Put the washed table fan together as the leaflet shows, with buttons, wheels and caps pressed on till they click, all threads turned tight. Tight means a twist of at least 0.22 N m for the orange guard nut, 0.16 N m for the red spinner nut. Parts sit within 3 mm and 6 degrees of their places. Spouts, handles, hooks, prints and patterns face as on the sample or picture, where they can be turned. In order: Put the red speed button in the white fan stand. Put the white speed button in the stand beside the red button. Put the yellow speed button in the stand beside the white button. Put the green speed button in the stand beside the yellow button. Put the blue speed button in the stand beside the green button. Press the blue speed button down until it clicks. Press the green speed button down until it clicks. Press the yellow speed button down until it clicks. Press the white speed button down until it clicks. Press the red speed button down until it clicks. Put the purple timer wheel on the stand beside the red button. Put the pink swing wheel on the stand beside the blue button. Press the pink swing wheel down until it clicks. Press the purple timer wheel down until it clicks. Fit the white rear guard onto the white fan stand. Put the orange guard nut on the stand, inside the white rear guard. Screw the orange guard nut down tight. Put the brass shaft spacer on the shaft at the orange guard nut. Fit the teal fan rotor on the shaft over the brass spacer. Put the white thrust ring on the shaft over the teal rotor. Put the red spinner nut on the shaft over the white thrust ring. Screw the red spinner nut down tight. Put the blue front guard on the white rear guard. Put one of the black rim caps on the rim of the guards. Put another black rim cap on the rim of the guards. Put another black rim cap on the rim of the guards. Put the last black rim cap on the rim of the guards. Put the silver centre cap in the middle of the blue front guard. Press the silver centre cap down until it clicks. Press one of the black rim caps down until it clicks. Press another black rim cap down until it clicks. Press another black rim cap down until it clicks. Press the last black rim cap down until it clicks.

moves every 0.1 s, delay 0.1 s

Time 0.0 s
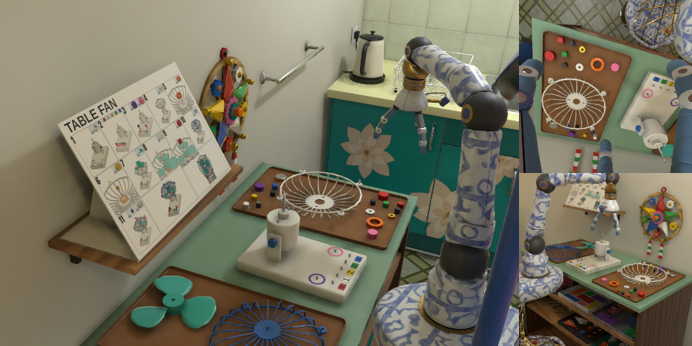C528 R613664620500600500439500421142t500418647i571541647m429541647e633614543

hold
R500506501500502500500t500506500i495497500m505497500
R500515503500505500500t500512500i490494500m510494500
R501528506500511500500t500511500i490494500m510494500
R502541508500517500500t500509499i491495499m509495499
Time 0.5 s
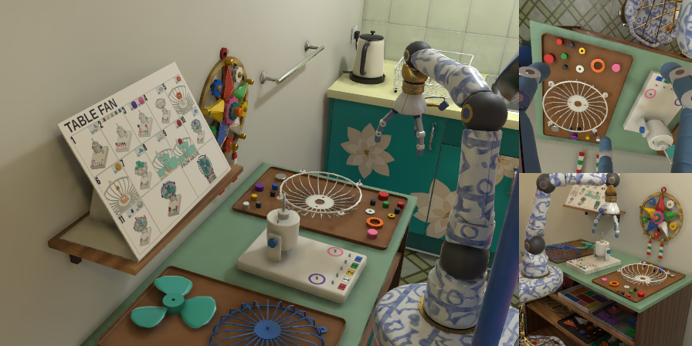C528 R613669621500600500434500424130t500427647i563536647m437536647e633614543

R502550505500523500500t500506500i491495500m509495500
R502554499500527500500t500505500i490495500m510495500
R503553491501529500500t500506500i490494500m510494500
R503552485501530500500t500507500i490494500m510494500
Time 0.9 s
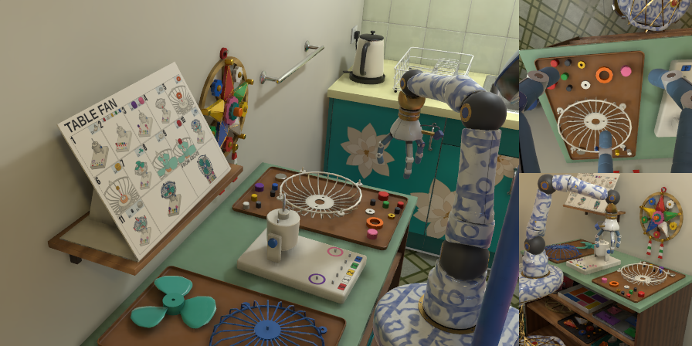C528 R614691622500600499412499452107t500436647i552530647m448530647e633615545

R503549482501527500500t500508500i490494500m510494500
R504545481500523500500t500508500i490494500m510494500
R504537484500517500500t500508500i490494500m510494500
R502526490500511500500t500508500i490494500m510494500
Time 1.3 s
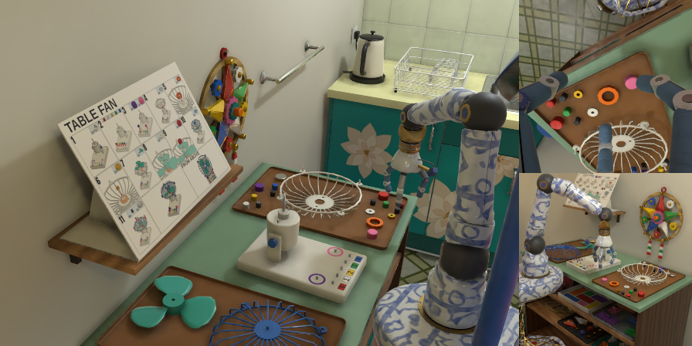C528 R616711615500600500401500488082t500445647i540523647m460523647e632614544

R501515495t500508500i489494500m511494500
R500506498500502500500t500511500i489494500m511494500
Rt500512500i489494500m511494500
Rt500512500i495497500m505497500
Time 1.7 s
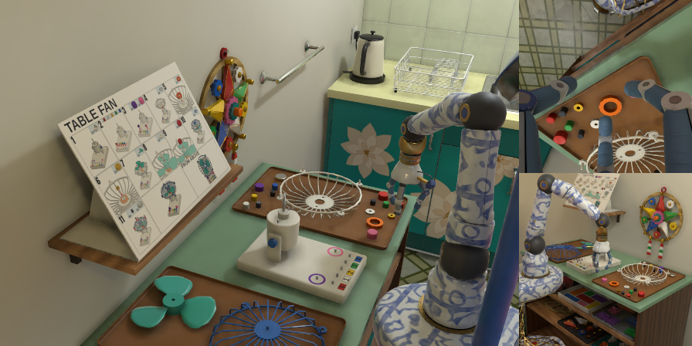C528 R616717613500600500400500496055t500457647i527516647m473516647e633614544

Rt500512500i496497500m504497500
Rt500512500
Rt500508497i487493495m513493495 B500498501
Rt500502500i499500500m501500500 B500492504
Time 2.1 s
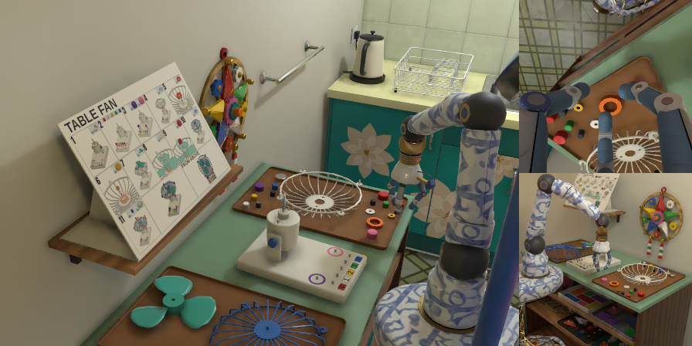C528 R616717613500600500400500496036t500473647i522512647m478512647e633614544

Rt500503499i497498498m504498498 B500484509
Rt500514495i486492492m514492492 B499475514
Rt500501501i503502501m497502501 B499467519
Rt500497502i507504503 B500460522
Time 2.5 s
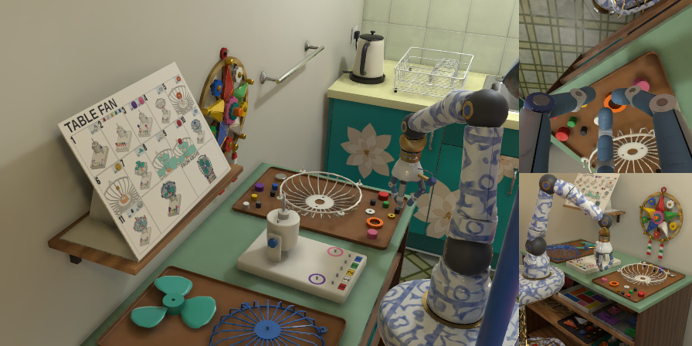C528 R618717618500600500400500492013t500482643i511506642m489506642e636614549

Rm489506505 B500455525
B500451527
B500448529
B500448529
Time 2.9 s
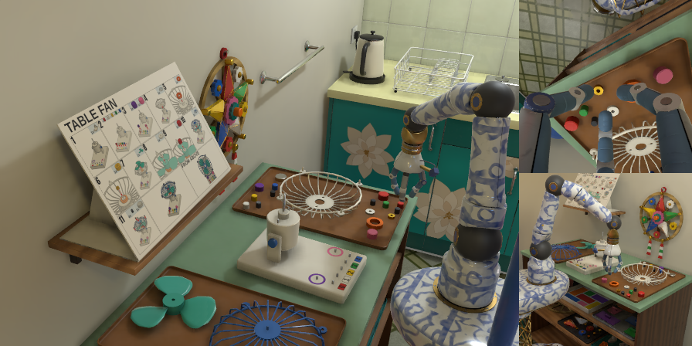C528 R622717632500600500401500485032t500476646i521512646m479512647e645614563

B499448529
B499449528
B500453526
B500458524
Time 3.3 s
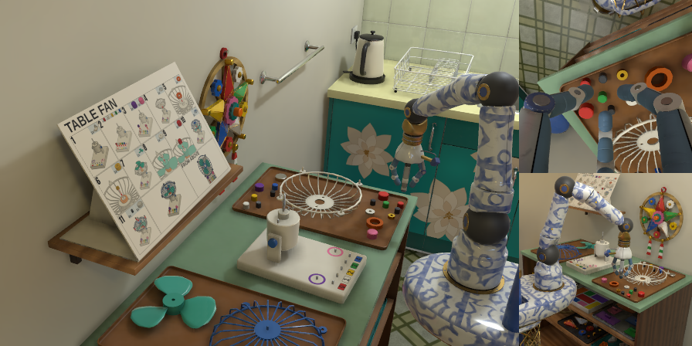C528 R626717647500600500403500476033t500476647i521512646m479512647e654614581

B500464520
B499472516
B500480511
B500488506
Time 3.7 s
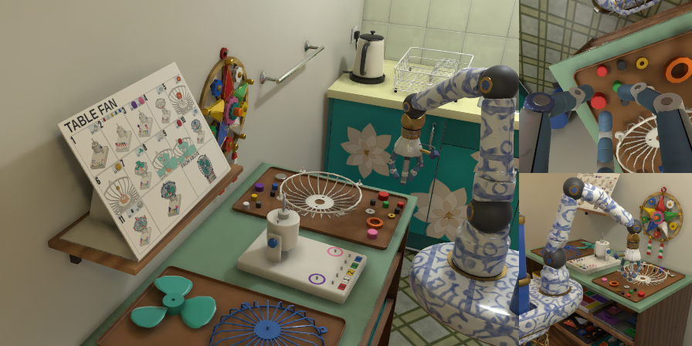C528 R627717658500600500404500471033t500476647i521512646m479512647e659614594

hold
hold
hold
hold
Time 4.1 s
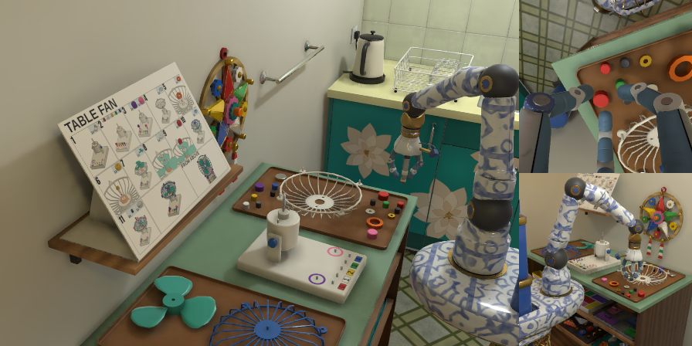C528 R627717659500600500404500470033t500476647i521512646m479512647e660614596

R501503500500506500500
R501507499500513500500
R502510499500521500500
R503512500500528500500
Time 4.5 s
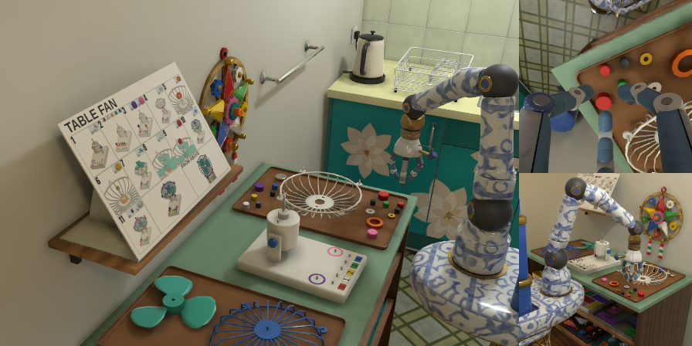C528 R627719659500600500401500483033t500476647i521512646m479512647e660615597

R503512499500531500500
R502512499500532500500
R502512499500531500500
R502513500500528500500
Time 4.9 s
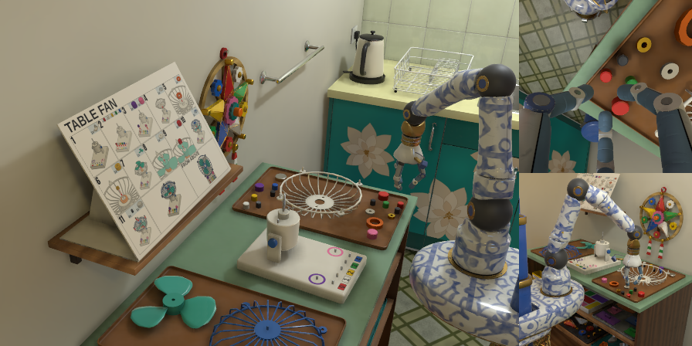C528 R629724658500600500404500529033t500476647i521512646m479512647e659615599

R501514499500520500500
R500513500500512500500
R500507500
hold
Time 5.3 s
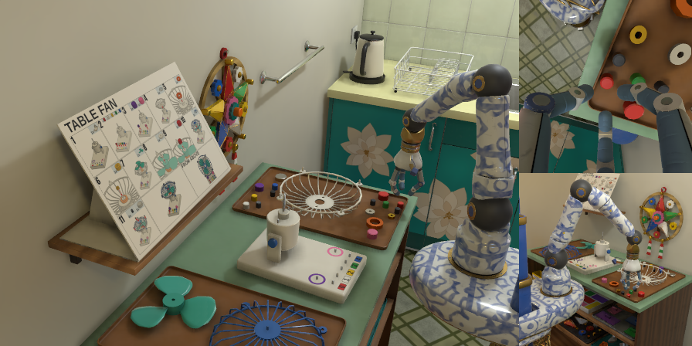C528 R629730658500600500415500553033t500476647i521512646m479512647e658616602

R500500499501500500500
hold
R500500500500500500500
R500501500
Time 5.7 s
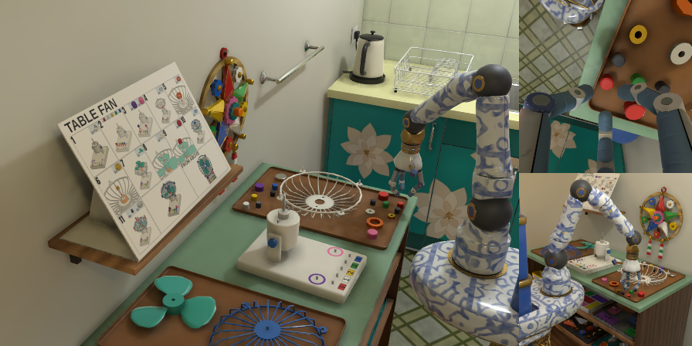C528 R629730658500600500415500553033t500476647i521512646m479512647e658616602

R500508500
R500515499
R500518499
R500518499
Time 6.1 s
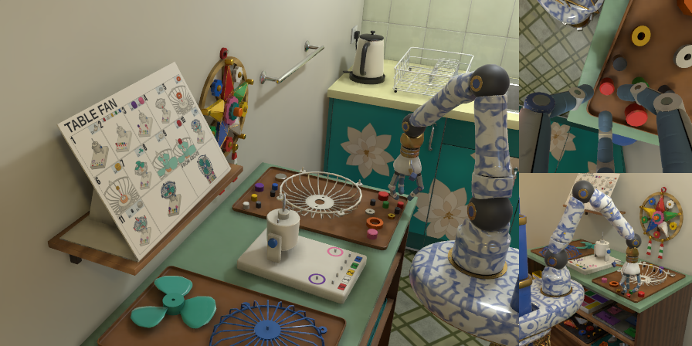C528 R629734658500600500415500553033t500476647i521512646m479512647e658617604

R500516500
R500513500
R500507500
hold
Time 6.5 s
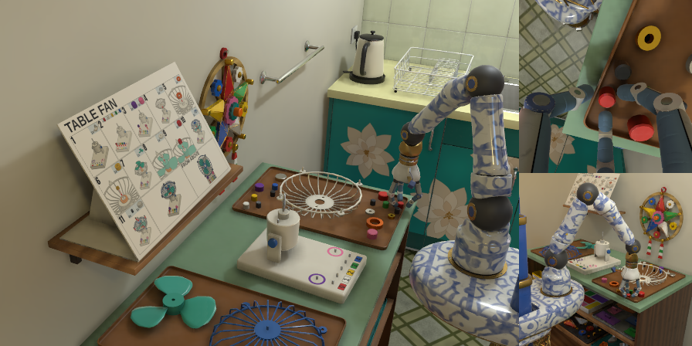C528 R629741658500600500415500553033t500476647i521512646m479512647e657619609

R500500500
hold
Rt500503500i498499500m503499500
Rt500508500i493496500m507496500
Rt500501499i498499499m502499499
Rt500505498i493496497m507496497
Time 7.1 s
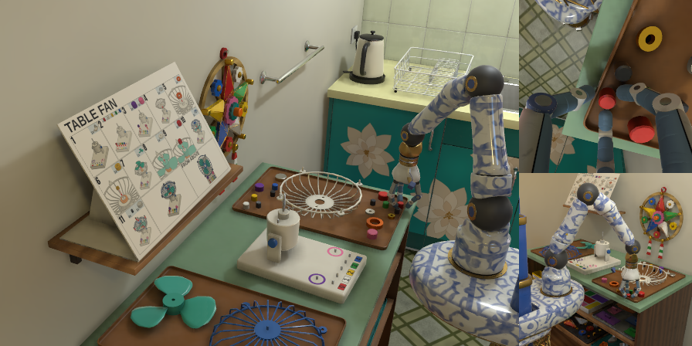C528 R629741658500600500415500553027t500479647i519511646m481511647e656619609

Rt500500501i497498500m504498500
Rt500498501i498499501m502499501
Rt500499500i501501500m499500500
Rt500504498i495498497m505497497
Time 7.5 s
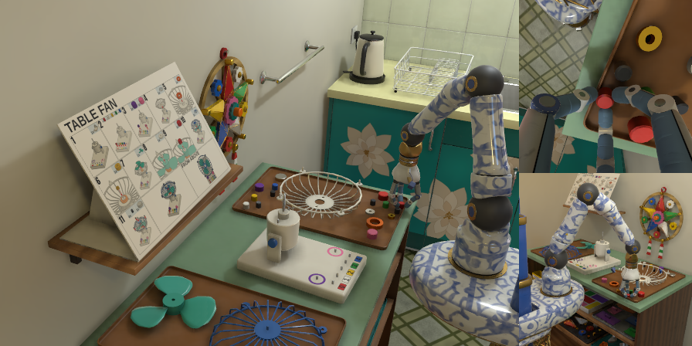C528 R629741658500600500415500553020t500480647i515509646m485509646e656619609

Rt500509496i490495494m510494494
Rt500509496i489494494m511494494
R500498500t500509496m511494494
R500490500
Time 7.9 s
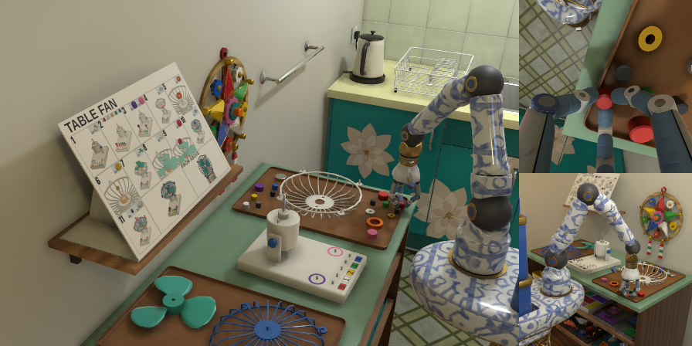C528 R629741658500600500415500553017t500482645i514508644m487507645e656619609

R499480499t500508497
R491472496
R480469491
R466471483
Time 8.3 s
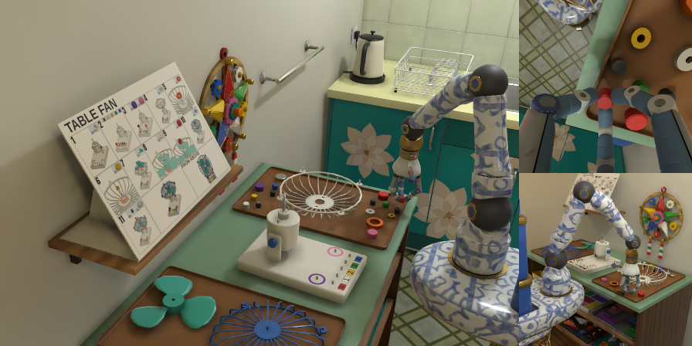C528 R628733657500600500415500553016t500483645i514508644m487508645e657617604

R455476474
R450481467
R451484463
R453488459
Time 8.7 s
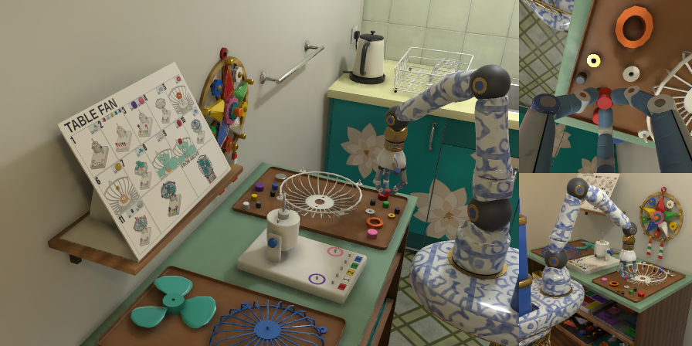C528 R611723647500600501415500553016t500483645i514508644m487508645e654615595

R455490457
R457491454
R460493452
R462494449
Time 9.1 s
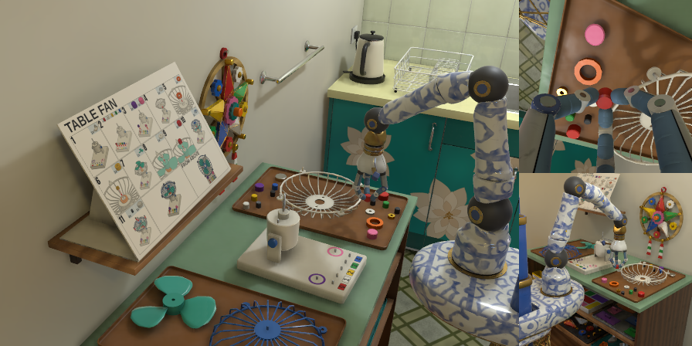C528 R592718628501600501415500553016t500483645i514508644m487508645e651614590

R464495447e491501499
R467496446
R469497445
R471499443
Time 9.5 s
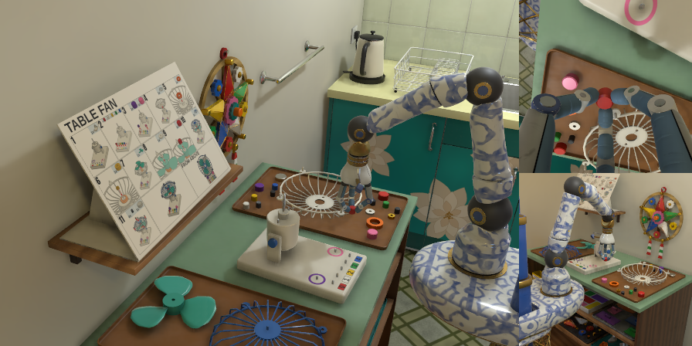C528 R577716605501600501415500553016t500483645i514508644m487508645e647614588

R474500443
R477502441
R479503441
R482505440
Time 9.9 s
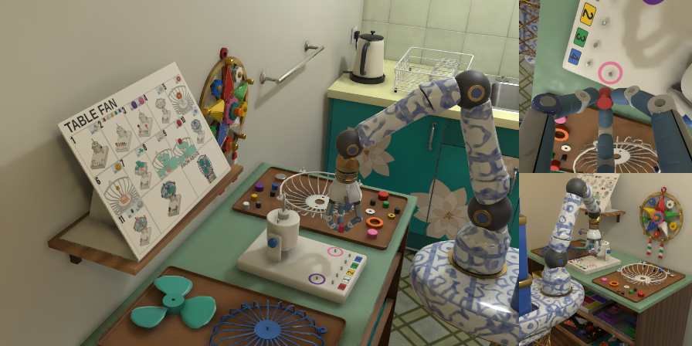C528 R567716579501600501415500553016t500483645i514508644m487508645e638616587

R484509440
R488516445
R492521455499500501500
R496522473
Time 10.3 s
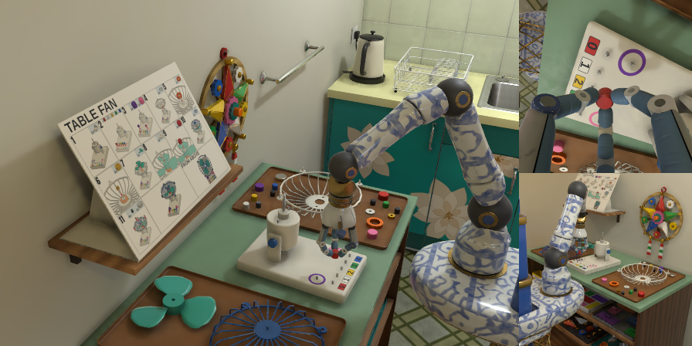C528 R561720554501600501415500553016t500483645i514508644m487508645e627621583

R499520490
R500512499e494505504
R500504500
R500500501
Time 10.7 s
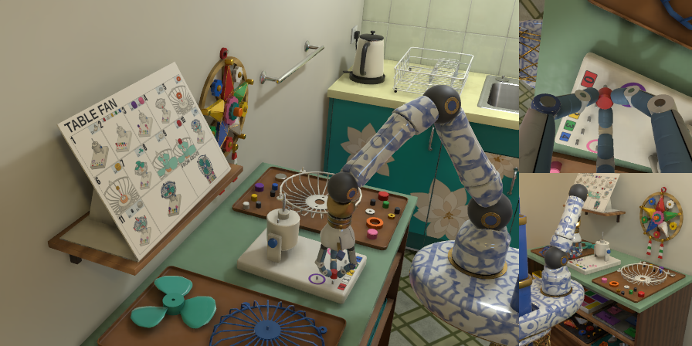C528 R560728547500600500415500553016t500483645i514508644m487508645e620624582

hold
R500500500t500509496i490495496m509493495
R500504501499500497500
R500508501497500495500
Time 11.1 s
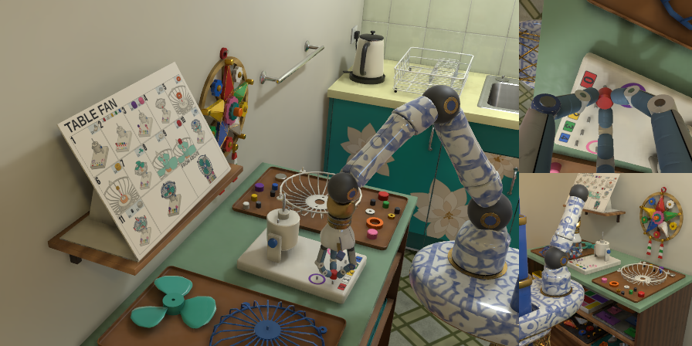C528 R560728547500600500415500553016t500483645i514508645m487507645e621624582

R499509501
R500508501
R500507500
R500506500
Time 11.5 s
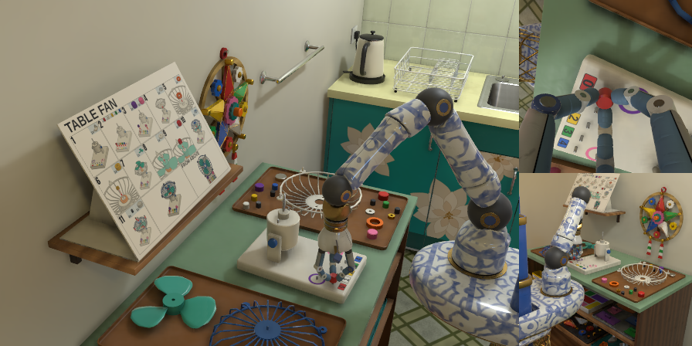C528 R560731547504600498415505553016t500483645i513508645m487507645e617627584

R500504500
hold
Ri490494494m510495494
hold
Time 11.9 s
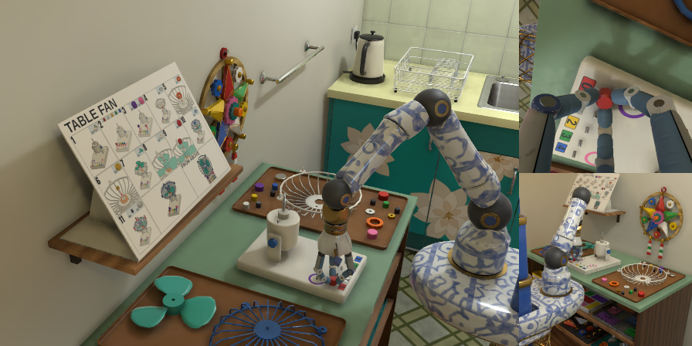C528 R560733547504600498415505553016t500483645i513508645m487507645e616627584

Rt500506497i493495496m508496496
Rt500502499i498498499m503498499
Rt500499500i500501500m499500500
Rt500499500i501501500m499500500
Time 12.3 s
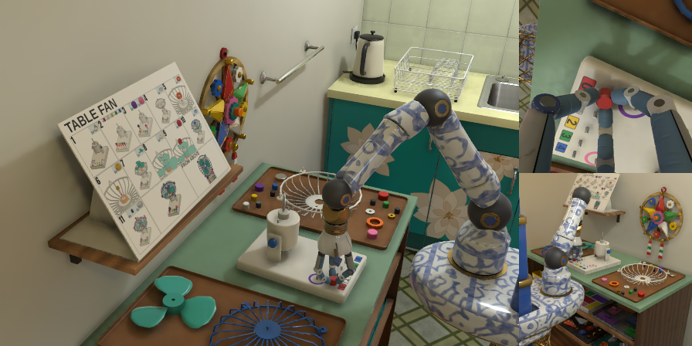C528 R560733547504600498415505553017t500482645i514508645m487508645e616627583

Rt500498500i501501500m498501500
Rt500498500i502501500m498501500
Rt500496500i504503500m495503500
Rt500496501i505503501m495503501
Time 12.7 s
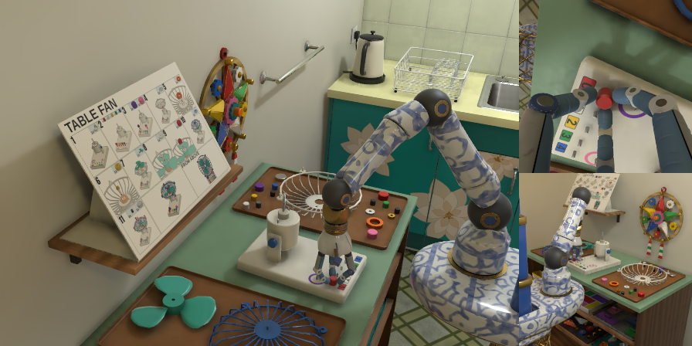C528 R560733547504600498415505553021t500480646i515509645m484509645e616627583

Rt500496501i505502501m495503501
hold
hold
hold
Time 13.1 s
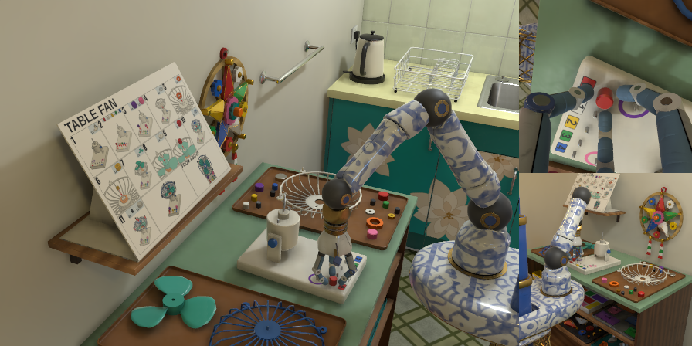C528 R560733547504600498415505553033t500475647i521512646m479512646e616627583

R500498500
R500490501
R500480502
R498469507500500501500
R494461514499500503500
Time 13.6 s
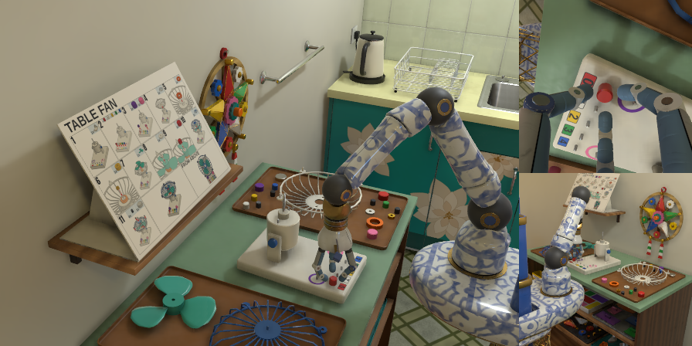C528 R560729548504600498415505553033t500475647i521512646m479512646e618626583

R490457528498500505500
R487459540498501506500
R484464548498501506500
R483470551497501507500
